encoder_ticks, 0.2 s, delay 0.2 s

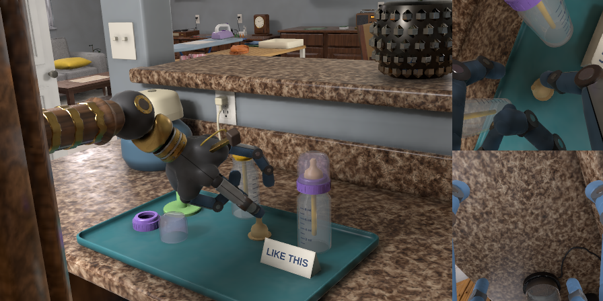R joints 82 50 -74 83 48 -98 85, 578 -670 264, 0 0 -100, -5 -100 0, 195, tips 0 -110 179, 109 0 179, 0 109 179, -109 0 179. L joints 44 -5 -60 88 28 -50 42, 614 -73 76, 45 -55 -70, -77 -63 0, 55, tips 0 37 179, 54 0 179, 0 -37 179, 26 0 114. Torso joints 732. Camera -291 -366 468, 90 33 -29, 33 -94 -6
2979,2619,1211,2997,2597,933,3017,195,0,-110,179,109,0,179,0,109,179,-109,0,179,2549,1990,1367,3049,2362,1482,2529,55,0,37,179,54,0,179,0,-37,179,26,0,114,732

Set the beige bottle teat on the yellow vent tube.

2978,2620,1211,2997,2597,933,3017,195,0,-110,179,109,0,179,0,109,179,-109,0,179,2533,2024,1339,3003,2375,1527,2560,55,0,38,179,54,0,179,0,-37,179,26,0,114,732
